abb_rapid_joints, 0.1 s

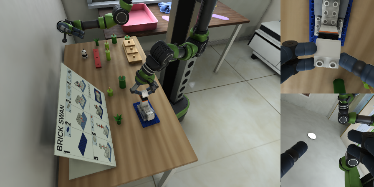R joints 23 19 68 119 -87 151, 566 -191 1030, -15 98 13, -81 -5 -58, 57, tips 0 -38 145, 12 37 146, -12 37 147. L joints 11 -11 127 16 -80 157, 430 259 872, -2 0 -100, 97 -24 -2, 26, tips 0 21 128, 12 -21 130, -12 -21 130. Torso joints 616. Base. Camera 750 649 1464, -39 -52 -76, -81 58 2
T_ROB_R: MoveAbsJ [22.6,19.2,67.6,118.6,-87.3,150.6], vmax, fine, tool0;
T_ROB_R: g_MoveTo 57.2;
T_ROB_R: Set_thumb [0.0,-37.7,145.0];
T_ROB_R: Set_index [11.5,36.6,146.2];
T_ROB_R: Set_middle [-11.5,36.6,146.6];
T_ROB_L: MoveAbsJ [11.1,-11.3,126.9,16.0,-79.7,157.0], vmax, fine, tool0;
T_ROB_L: g_MoveTo 25.6;
T_ROB_L: Set_thumb [0.0,21.3,128.1];
T_ROB_L: Set_index [11.5,-21.3,130.2];
T_ROB_L: Set_middle [-11.5,-21.5,130.0];
Set_torso [616.2];
Set_base [0.0,0.0,0.0];

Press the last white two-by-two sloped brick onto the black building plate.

T_ROB_R: g_MoveTo 57.7;
T_ROB_R: Set_thumb [0.0,-38.0,145.0];
T_ROB_R: Set_index [11.5,37.4,146.3];
T_ROB_R: Set_middle [-11.5,36.8,146.6];
T_ROB_L: MoveAbsJ [10.8,-11.2,126.6,15.5,-79.7,156.9], vmax, fine, tool0;
T_ROB_L: g_MoveTo 10.6;
T_ROB_L: Set_thumb [0.0,9.0,122.6];
T_ROB_L: Set_index [11.5,-9.6,125.2];
T_ROB_L: Set_middle [-11.5,-10.6,125.0];
